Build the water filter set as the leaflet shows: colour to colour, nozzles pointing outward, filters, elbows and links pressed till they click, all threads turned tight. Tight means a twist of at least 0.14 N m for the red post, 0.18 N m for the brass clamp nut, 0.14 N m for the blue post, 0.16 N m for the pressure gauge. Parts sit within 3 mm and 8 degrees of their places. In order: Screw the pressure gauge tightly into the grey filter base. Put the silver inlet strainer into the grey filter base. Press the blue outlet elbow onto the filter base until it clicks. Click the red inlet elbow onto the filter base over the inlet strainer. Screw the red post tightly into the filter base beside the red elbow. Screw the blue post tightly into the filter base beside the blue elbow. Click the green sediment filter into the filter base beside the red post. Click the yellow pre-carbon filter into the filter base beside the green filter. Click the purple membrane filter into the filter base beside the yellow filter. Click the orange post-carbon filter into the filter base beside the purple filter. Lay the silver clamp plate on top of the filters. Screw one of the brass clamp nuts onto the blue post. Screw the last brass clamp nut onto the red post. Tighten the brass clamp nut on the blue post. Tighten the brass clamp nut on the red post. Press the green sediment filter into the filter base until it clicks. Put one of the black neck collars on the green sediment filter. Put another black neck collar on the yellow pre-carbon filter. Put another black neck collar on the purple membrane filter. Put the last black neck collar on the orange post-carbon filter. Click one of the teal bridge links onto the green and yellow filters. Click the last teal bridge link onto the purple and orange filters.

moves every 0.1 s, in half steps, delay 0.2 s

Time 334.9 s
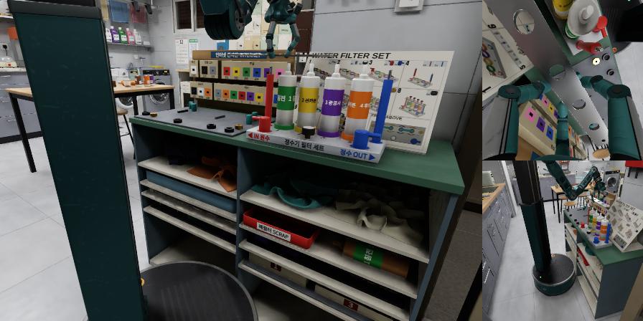C521 R532492486500600500400500506048t500471650i536521653m477513650e489474442

R547488378
R545492377
R543496379498498500500
R539502389498496500500
R535508406498496500500
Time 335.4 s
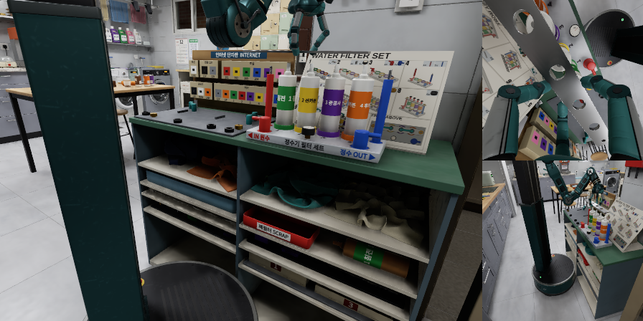C521 R545490454500600501400500506048t500471650i536521653m477513650e493480426

R524516435
R516516462500502500500
R507512483
Ri476486491m512494495
hold
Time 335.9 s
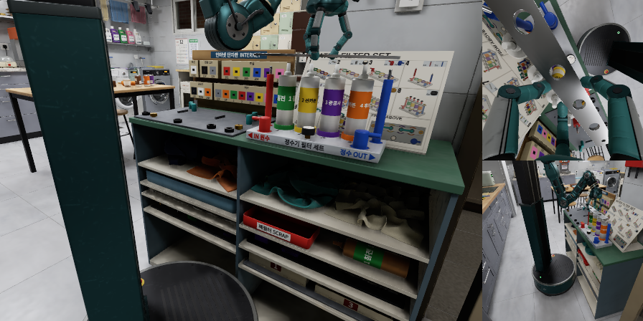C521 R552494435499600501400499505048t500471650i536521653m477513650e492482415

hold
hold
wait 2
R503498507498500500500
R506498511
R513500522498502500500
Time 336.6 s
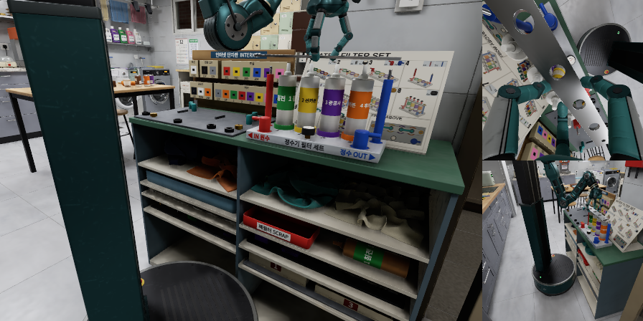C521 R552494435499600500400499505048t500471650i536521653m477513650e492482415

R518502531496502501500
R521502536496502501500
R521502538496502501500
R519504533
R516506527498502500500
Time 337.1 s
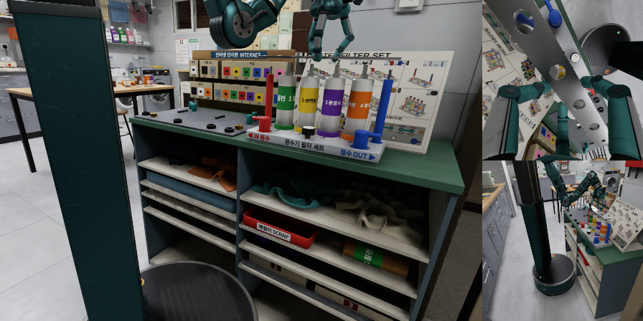C521 R555495441499600497400499506048t500471650i536521653m477513650e496480419

R510506516
R503508507
R500510502
R500510500
R500508500
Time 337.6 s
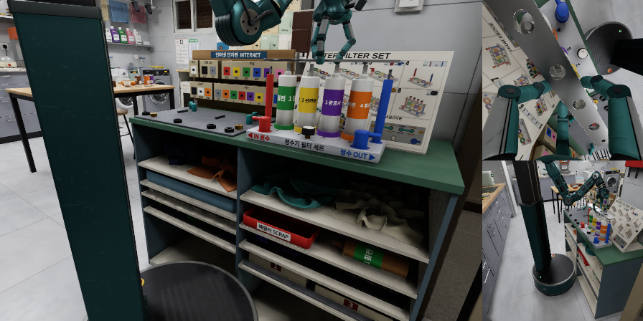C521 R559496447499600496400499508048t500471650i536521653m477513650e498479422

R500506500
hold
hold
hold
hold
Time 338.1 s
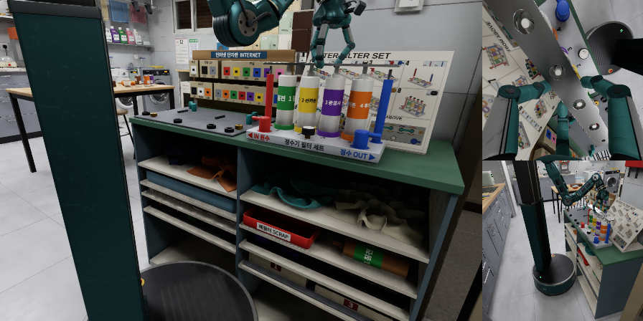C521 R559499447499600496400499508048t500471650i536521653m477513650e497479422

hold
R498502500
R498508500
R498512500
R500514500
R500516500
R500516500
R500514500
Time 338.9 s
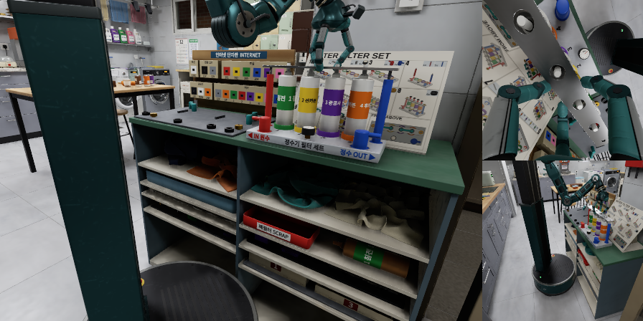C521 R559501447499600496400499508048t500471650i536521653m477513650e496480421

R500510500
R498508500
R500506500
hold
R498502498498500502500m512493495
